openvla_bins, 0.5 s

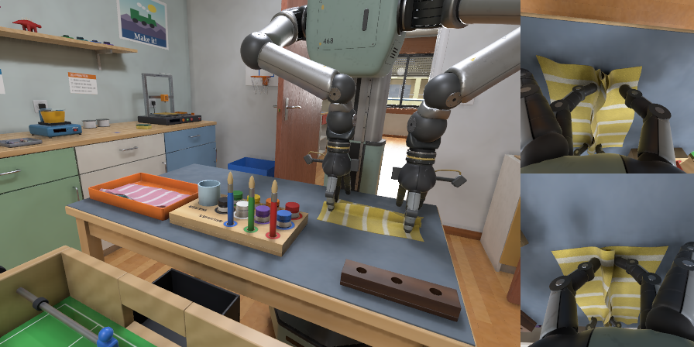R 206 84 777, -4 97 23, 46 -19 87, 19, tips 0 -19 145, 23 102 130, 0 18 147, -23 103 129. L 363 118 672, -4 97 24, -45 20 -87, 33, tips 0 27 145, 23 -102 129, 0 -23 146, -23 -102 130. Base. Camera 318, 2 -96 -29

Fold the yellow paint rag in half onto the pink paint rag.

126 130 124 128 128 128 37 128 128 128 128 128 128 128 128 128 128 128 128 130 127 131 140 128 122 62 128 127 128 128 130 129 128 126 129 128 128 128 128 128 128
